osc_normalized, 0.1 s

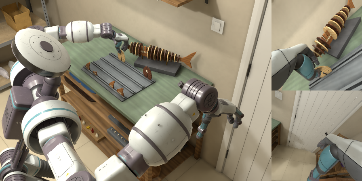R 616 -560 516, 0 0 -100, 100 0 0, 119, tips 21 -14 152, 30 130 154, 6 130 155. L 708 630 122, 1 18 -98, -96 -28 -6, 17, tips 22 -39 153, 30 -77 154, 6 -76 155. Base. Camera 57 -1144 1360, 29 70 -65, 91 -41 -3

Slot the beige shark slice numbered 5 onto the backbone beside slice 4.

[0.000, 0.000, 0.000, 0.000, 0.000, 0.000, -1.00, 0.000, 0.000, 0.000, 0.000, 0.000, 0.000, 0.000, 0.000, 0.000, 0.001, 0.000, -0.010, 0.000, 0.000, 0.000, 0.82, -0.003, -0.006, 0.000, 0.000, 0.008, 0.000, 0.000, 0.010, 0.000, 0.000, 0.000, 0.000]
